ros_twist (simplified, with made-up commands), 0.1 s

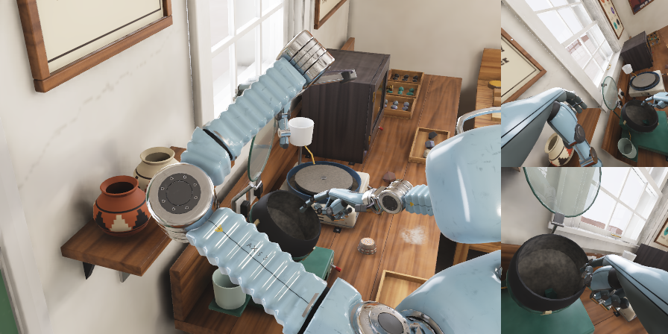R 720 -170 210, 5 37 -93, 99 9 9, 0, tips 34 119 86, 35 165 128, 6 63 69, -9 58 63, -22 58 57. L 531 92 630, 0 0 -100, -100 0 0, 108, tips 16 -23 126, 25 -155 127, 6 -155 127, -11 -156 122, -28 -156 103. Camera -359 528 1091, 80 -36 -49, -41 -91 -1

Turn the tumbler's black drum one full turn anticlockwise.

right_twist: {linear: {x: 0.077, y: 0.091, z: 0.073}, angular: {x: -0.01, y: 0.03, z: 0.07}}
right_gripper: {position: 0.000}
right_thumb: {thumb_x: 0.000, thumb_y: 0.000, thumb_z: 0.000}
right_index: {index_x: 0.000, index_y: 0.000, index_z: 0.000}
right_middle: {middle_x: 0.000, middle_y: 0.000, middle_z: 0.000}
right_ring: {ring_x: 0.000, ring_y: 0.000, ring_z: 0.000}
right_little: {little_x: 0.000, little_y: 0.000, little_z: 0.000}
left_twist: {linear: {x: 0.004, y: -0.013, z: 0.000}, angular: {x: 0.00, y: 0.00, z: -0.01}}
left_gripper: {position: 0.108}
left_thumb: {thumb_x: 0.000, thumb_y: 0.000, thumb_z: 0.000}
left_index: {index_x: 0.000, index_y: 0.000, index_z: 0.000}
left_middle: {middle_x: 0.000, middle_y: 0.000, middle_z: 0.000}
left_ring: {ring_x: 0.000, ring_y: 0.000, ring_z: 0.000}
left_little: {little_x: 0.000, little_y: 0.000, little_z: 0.000}
